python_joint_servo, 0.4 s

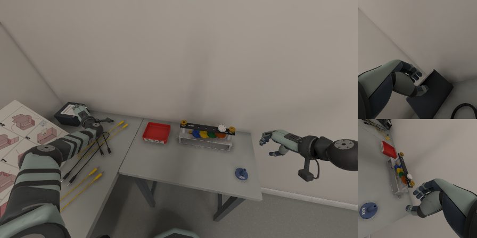R joints 166 50 -4 127 1 -5 -70, 460 -248 995, 17 12 -98, 77 60 21, 30, tips 13 18 105, 18 60 105, 3 61 105, -11 61 102. L joints 69 52 63 49 -19 60 -62, 613 643 878, 46 69 -56, -31 -47 -83, 25, tips 12 -21 105, 18 -58 105, 4 -58 105, -10 -59 102. Torso joints 714. Base. Head 10 47. Camera 132 14 1447, 67 12 -73, 17 -98 0
right.servo_j([2.893, 0.876, -0.077, 2.213, 0.025, -0.081, -1.229])
right.gripper.move(0.030)
right.move_thumb(0.013, 0.018, 0.105)
right.move_index(0.018, 0.060, 0.105)
right.move_middle(0.003, 0.061, 0.105)
right.move_ring(-0.011, 0.061, 0.102)
left.servo_j([1.203, 0.910, 1.106, 0.847, -0.337, 1.045, -1.082])
left.gripper.move(0.025)
left.move_thumb(0.012, -0.021, 0.105)
left.move_index(0.018, -0.058, 0.105)
left.move_middle(0.004, -0.058, 0.105)
left.move_ring(-0.010, -0.059, 0.102)
torso.move(0.714)
base.move(0.000, 0.000, 0.000)
head.move(0.174, 0.821)

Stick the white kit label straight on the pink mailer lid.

right.move_middle(0.003, 0.060, 0.105)
right.move_ring(-0.011, 0.062, 0.102)
left.servo_j([1.201, 0.907, 1.109, 0.837, -0.332, 1.037, -1.078])
left.gripper.move(0.017)
left.move_thumb(0.013, -0.027, 0.105)
left.move_index(0.018, -0.054, 0.105)
left.move_middle(0.004, -0.053, 0.105)
left.move_ring(-0.010, -0.054, 0.102)
head.move(0.172, 0.821)
